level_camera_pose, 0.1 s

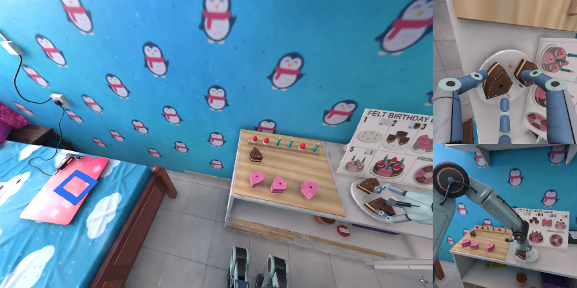R 616 539 174, 10 90 43, 63 -39 67, 65, tips 0 -42 147, 35 20 147, -35 20 146. Base. Camera 615, 0 77 64, 100 0 0
R654635294510590543563461567065t500500500i500500500m500500500 B500500500

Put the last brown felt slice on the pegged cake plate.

R646630298509590542566463565075t500496500i504503500m496503500
